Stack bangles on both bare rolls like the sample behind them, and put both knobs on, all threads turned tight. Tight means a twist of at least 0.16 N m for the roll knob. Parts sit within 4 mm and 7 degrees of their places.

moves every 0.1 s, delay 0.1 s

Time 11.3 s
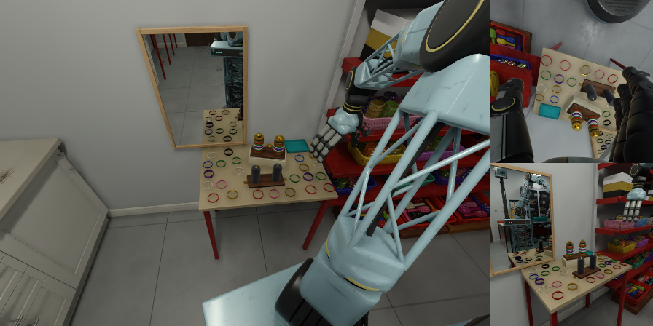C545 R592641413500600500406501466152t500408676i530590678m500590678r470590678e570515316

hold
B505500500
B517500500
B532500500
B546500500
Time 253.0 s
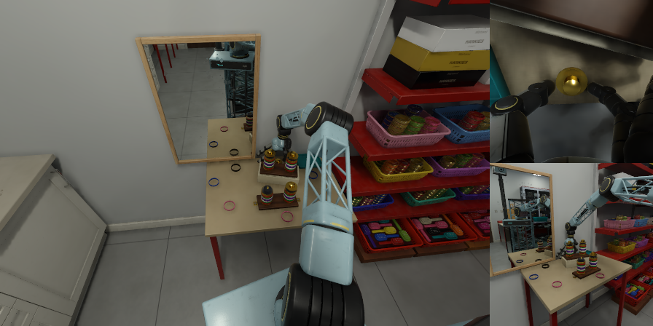C545 R553731492497600502400497497053t500461676i530624658m500537678r470624657e567600394

R499499499499500501500
R499499499498500502500t500502500m500498500
R500499500499500502500t500506500m500495500
Rt500509500m500491500
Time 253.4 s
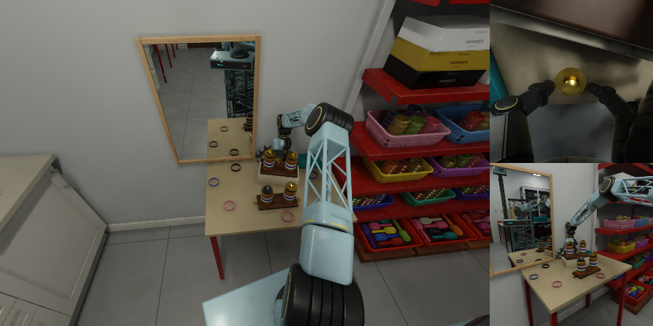C545 R553730491495600500400495497050t500462676i530625657m500535678r470624657e568601394

Rt500511500m500489500
Rt500512500m500489500
Rt500511500m500489500
Rt500506498i500499501m500492497r500499502
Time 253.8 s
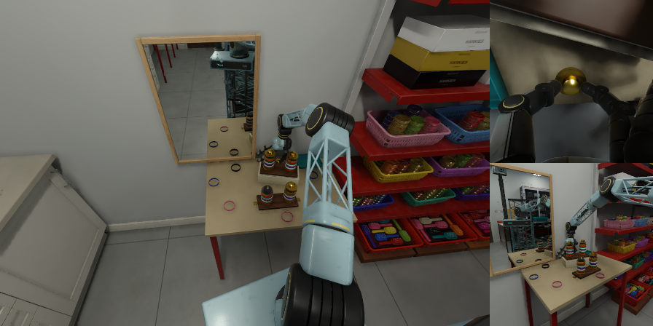C545 R553730492495600500400495497027t500474676i530625657m500524678r470624657e568601394

Rt500512495i500496503m500481492r500495504
Rt500519491i500492507m500469485r500493506
Rt500521491i500492506m500469486r500492506
Rt500521492i500492506m500468486r500492506
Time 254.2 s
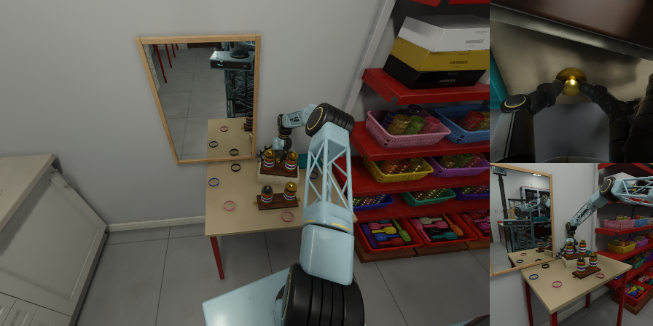C545 R553730491495600500400495497024t500476675i530620662m500522677r470619661e568601394

R500498500i500492506r500492506
R500495500i500492505r500492505
R500490500i500492505r500492505
R500486500i500492505r500492505
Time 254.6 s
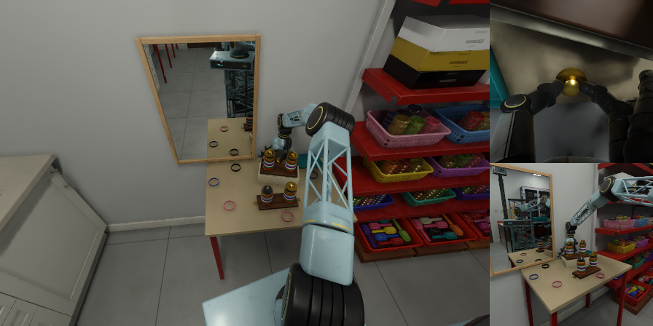C545 R553729491495600500400495497023t500476675i530609669m500522677r470609668e568601394

R500482500i500492505r500492505
R500478500i500492504r500492505
R500474500499500500500i500496502r500492504
R500470500i500497501
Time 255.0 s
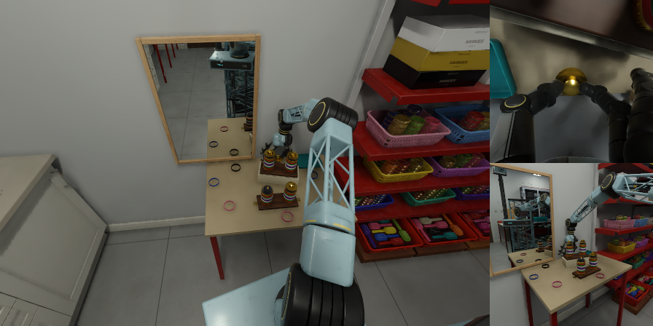C545 R553722491495600500400495497023t500476675i530599675m500522677r470600674e568596393

R500468499i500497501r500496502
R500466498
R501461497i500497501
R500455495
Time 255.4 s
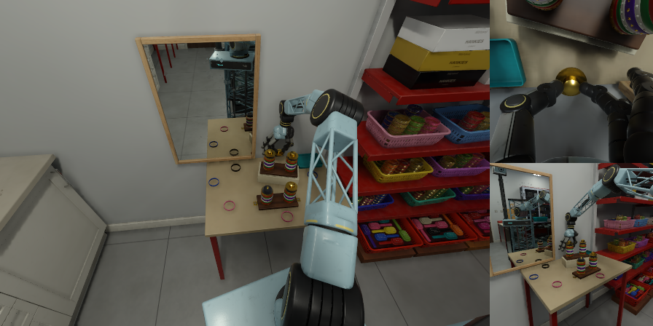C545 R553708491495600500400495497023t500476675i530596676m500522677r470595676e568588390

R499449490
R497446487500499500500
R495452483500493500500
R494462480499486501500e508471481
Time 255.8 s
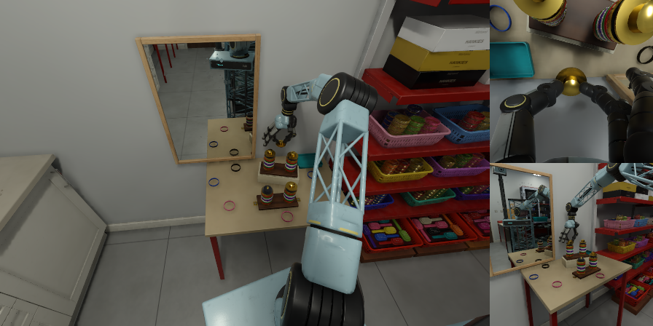C545 R552687487495600501400495495023t500476675i530595676m500522677r470595676e569573384

R492471477499482501500e510476482
R490476475499481500500e508476482
R488481472499480500500
R486485470499480500500
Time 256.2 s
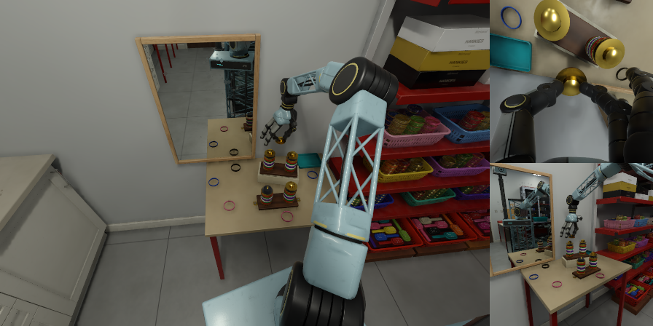C545 R548675475495600499406495467023t500476675i530595676m500522677r470595676e572559374

R487490469499480500500
R485492468499480501500
R484495468499480501500
R485498467500480500500
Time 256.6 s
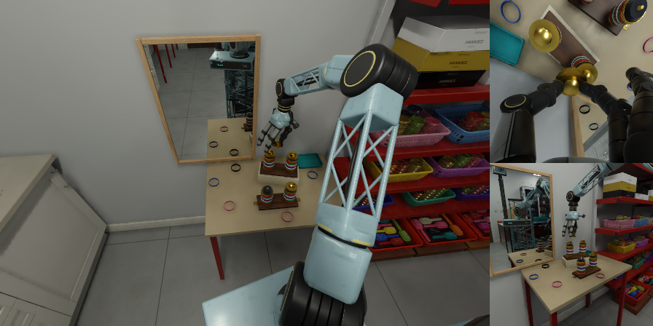C545 R543672464496600498417495444023t500476675i530595676m500522677r470595676e574552368

R485500467500480500500
R484501467499480501500
R485503468499480501500
R485505468499480500500
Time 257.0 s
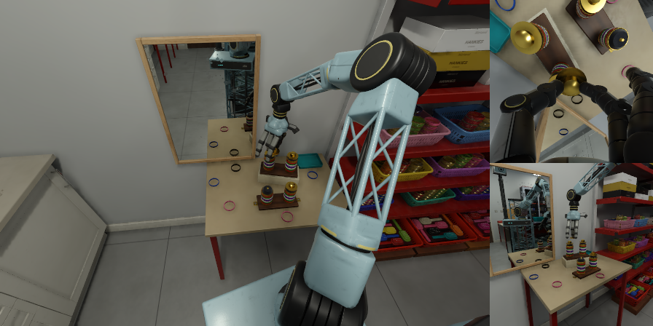C545 R535673448497600496440495420023t500476675i530595676m500522677r470595676e575544360

R485507468500480500500
R484508469500480500500
R485509468499480501500
R485510469499480501500
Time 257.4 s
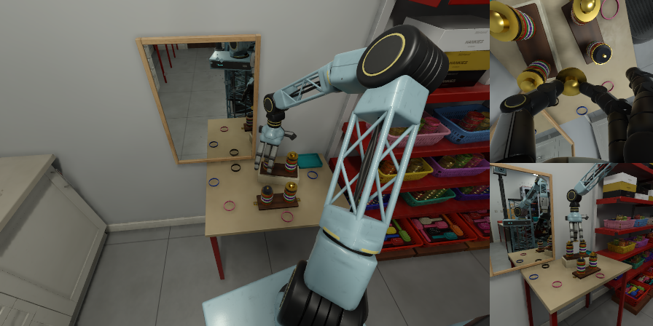C545 R530676437499600496462496408023t500476675i530595676m500522677r470595676e575541357

R486512469499480500500
R486514470500480500500
R486516471500480500500
R487517472500481501500
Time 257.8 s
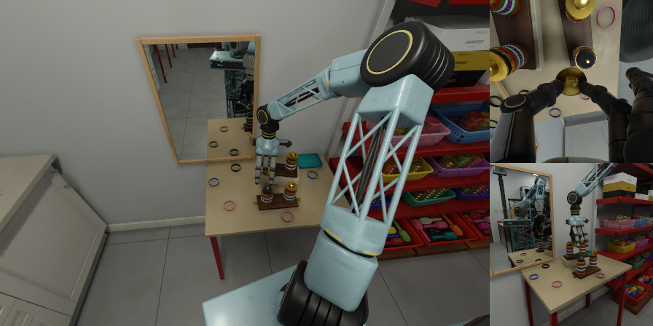C545 R524681424500600495490495401023t500476675i530595676m500522677r470595676e576540355

R487520473499481500500
R489523476499481500500
R492524482500483500500
R495522489500488501500
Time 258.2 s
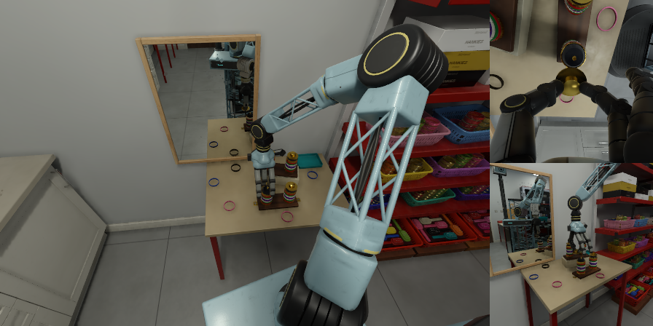C545 R519690414501600495518495402023t500476675i530595676m500522677r470595676e576541357

R498513494500494500500
R499504498500498500500
hold
hold
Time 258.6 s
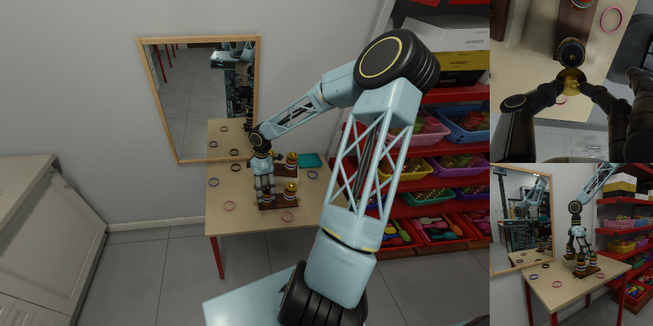C545 R518695412501600495526495404023t500476675i530595676m500522677r470595676e575544360

R510501503e509504499
R519502505
R524502506
R521502506
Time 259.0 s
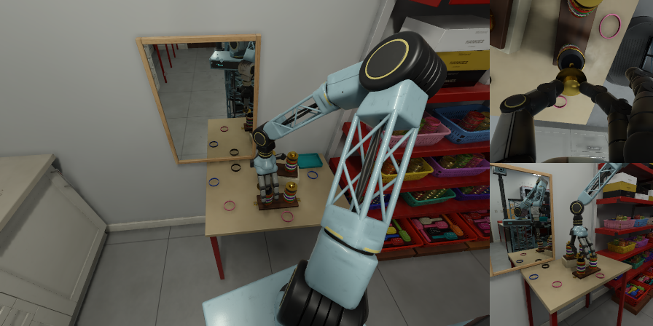C545 R523695413501600495526495404023t500476675i530595676m500522677r470595676e578545359

R513502504
R507503502
R502503501
R500503500
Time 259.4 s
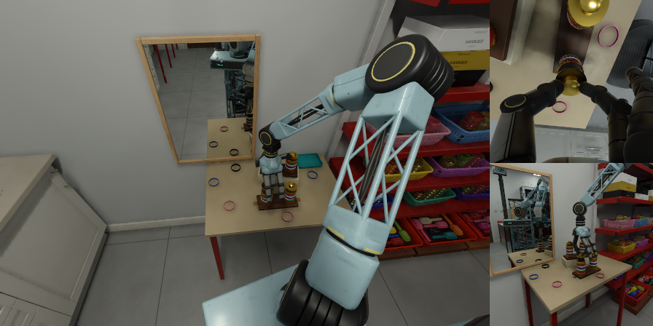C545 R528697414501600495526495404023t500476675i530595676m500522677r470595676e582546358

R500503500
R500503500
R500504500
R500504499
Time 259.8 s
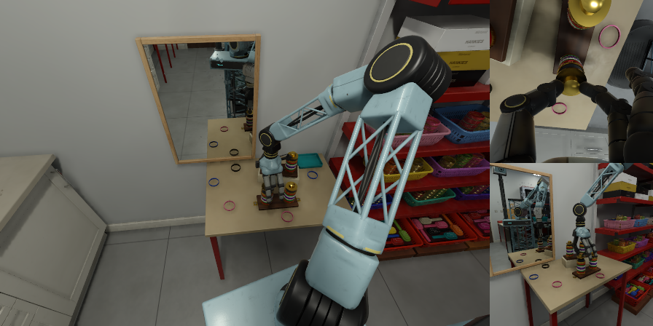C545 R528698414501600495526495404023t500476675i530595676m500522677r470595676e582546359

R500504499
hold
hold
hold
R500502501t500519493m500470487
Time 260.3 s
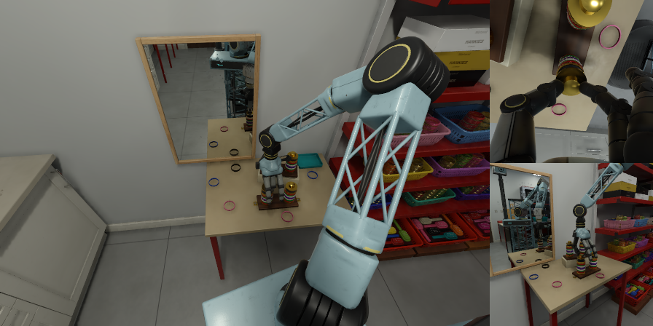C545 R528699414501600495526495404023t500476675i530595676m500522677r470595676e582547360

R500504501500503500500t500518493m500471488
R499504501500521500500t500517494m500472489
R500503501500541500500t500516494m500473489
R500503501499552500500
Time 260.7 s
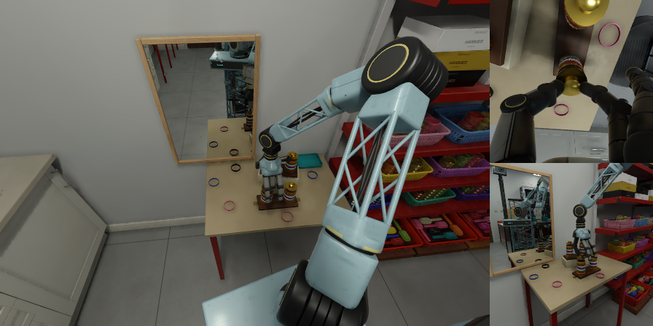C545 R528700415501600495515495401023t500476675i530595676m500523677r470595676e580547360

R500503501499555500500
R500503501499556499500t500515495
R500503500500557499500m500474490
R500502500500556500500
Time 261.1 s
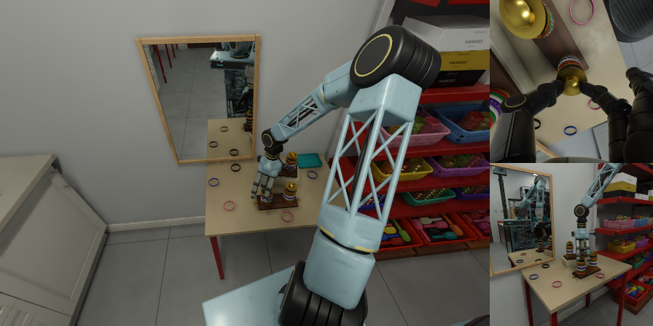C545 R528700415497600496443495418023t500476675i530595676m500523677r470595676e571541359

R500502500500556500500m500473489
R500502501499556500500
R500502500499556500500
R500502500500556500500
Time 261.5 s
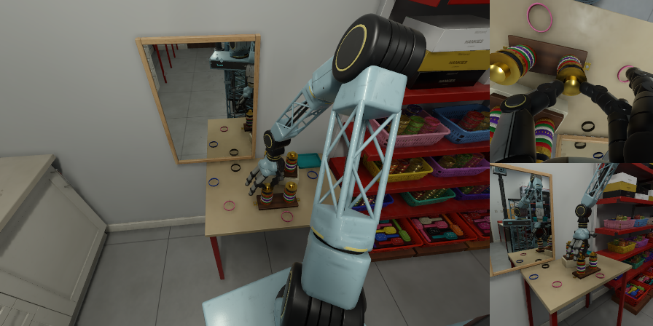C545 R529699415495600500400495494023t500476675i530595676m500523677r470595676e557535356

R500502500500557499500
R500502500500557499500
R500502500500556500500
R500501500500556500500
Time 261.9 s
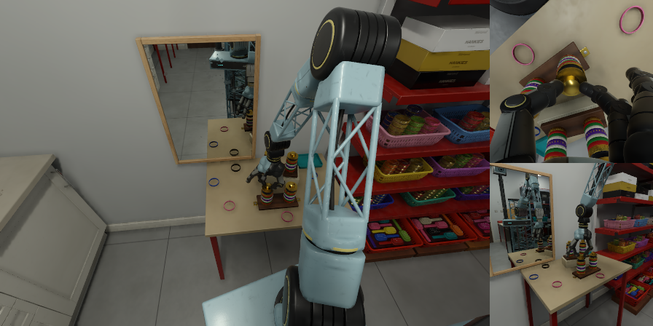C545 R529699414496600503421495561023t500476675i530595676m500523677r470595676e546532355

R500501501500556499500
R500501501500556499500
R500501501501556499500
R500501501501556499500m500475490
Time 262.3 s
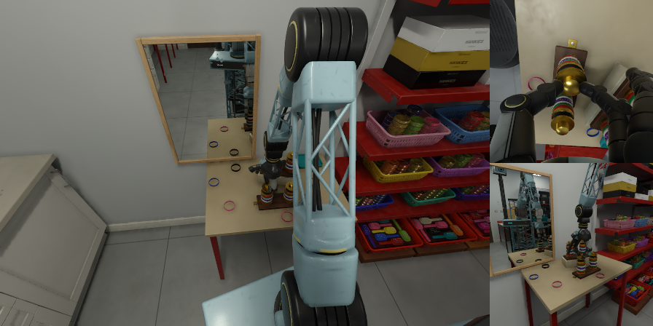C545 R529699414499600504488496599024t500475675i530595676m500522677r470595676e532531354

R500501501500555499500
R500500501500548499500
R500500501501539499500
R500500501501528499500
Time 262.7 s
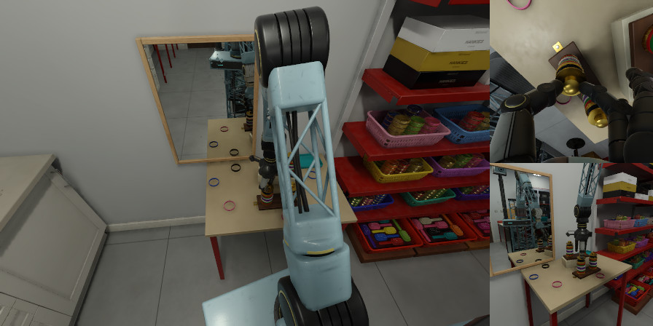C545 R529700414502600503559496580024t500475675i530595676m500522677r470595676e518532353

R500500501500519499500
R500500501500510499500
hold
hold
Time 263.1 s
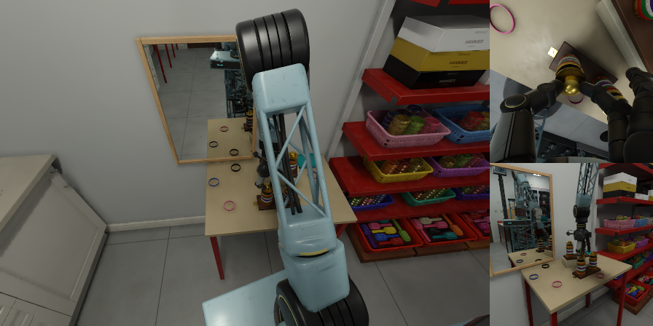C545 R528700414504600502581495559024t500475676i530595676m500522677r470595676e512533352

Rt500512496m500482494
Rt500503499m500495499
R501500501t500499500m500501500
hold
Rt500499500
Rm500501500
Rt500497500m500503500
Rt500493500i500511494m500507500r500511494
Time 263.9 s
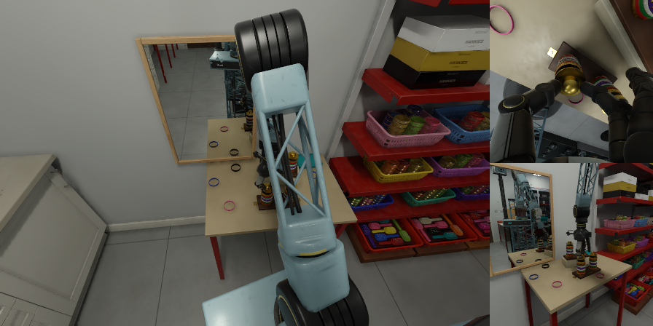C545 R529699414504600503581495559029t500472676i530595676m500524678r470595676e511533352

Rt500489500i500517491m500510500r500517491
Rt500492500i500517491r500517490
Rt500496500i500515490r500515489
Ri500514490r500511491
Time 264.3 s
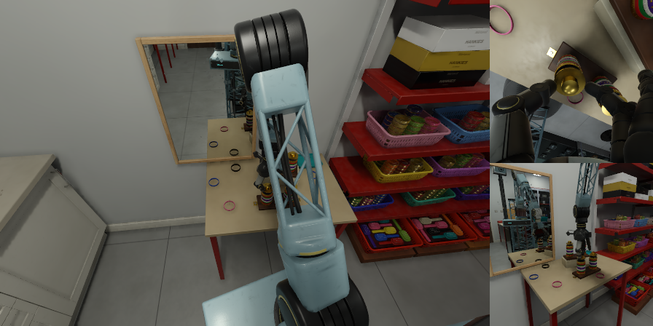C545 R529700414504600503581495559048t500463676i530613666m500534678r470613666e511533352

Ri500511491r500511491
hold
R500500500500495501500i500503497
R500500500500476501500
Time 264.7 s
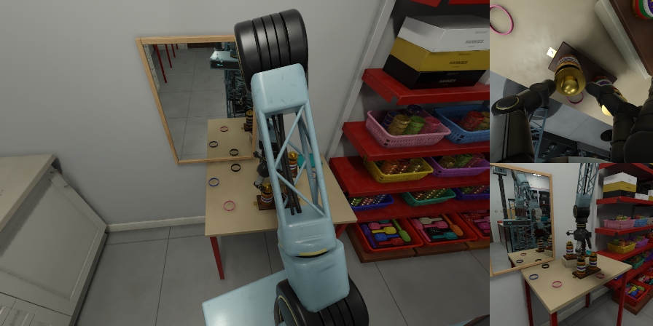C545 R529700414504600503580495559048t500463676i530623658m500534678r470623658e511533352

R501500500500457500500r500501499
R501500500500446500500
R500500500500443501500
R501500500499443501500
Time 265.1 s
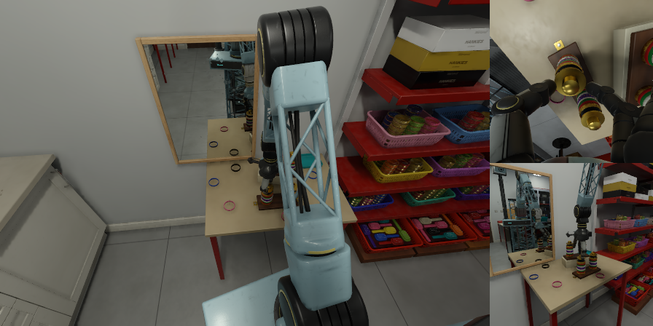C545 R529700414501600505521495598048t500463676i530624657m500534678r470624657e525531353

R502500501500443501500
R500500501500443501500
R500500501500443501500
R500500501500443501500
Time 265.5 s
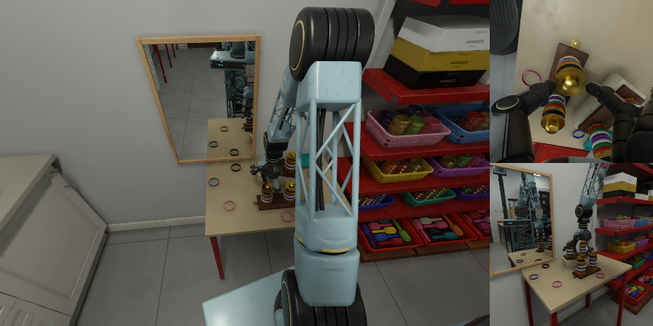C545 R529700414498600504442495581048t500463676i530624657m500534678r470624657e540531355

R500500501500444501500
R501499501499444501500
R500500501499443501500
R500501500500443501500
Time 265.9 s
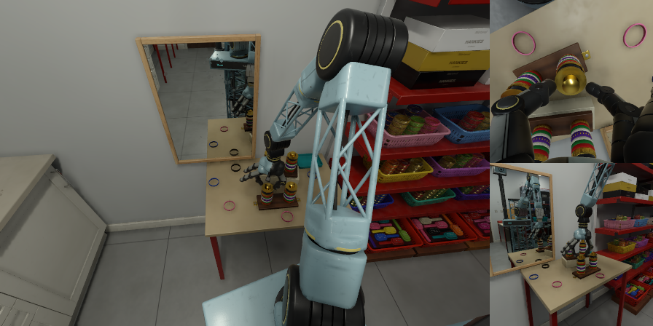C545 R529699415496600501403496523048t500463676i530624657m500534678r470624657e551533356

R499500500500445501500
R499500500500446501500
R499500501500446501500
R499501500500446501500
